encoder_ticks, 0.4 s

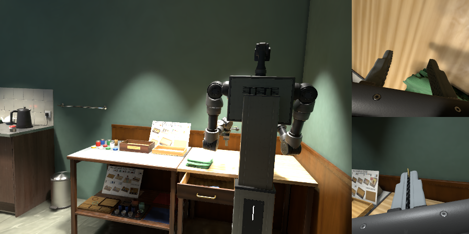R joints 15 -3 -22 124 -11 -46 9, 576 -19 1285, 87 50 3, 49 -87 5, 3. L joints 9 4 -7 111 -35 -86 -46, 537 194 997, 55 -2 -84, -84 -1 -55, 56. Torso joints 939. Base. Camera -1502 104 1423, 96 25 -12, 26 -97 3
2219,2016,1802,3459,1917,1524,2147,3,2151,2097,1965,3315,1651,1068,1526,56,939,0,0,2048

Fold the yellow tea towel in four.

2218,2015,1802,3459,1918,1524,2146,3,2151,2097,1965,3315,1651,1068,1526,56,939,0,0,2048
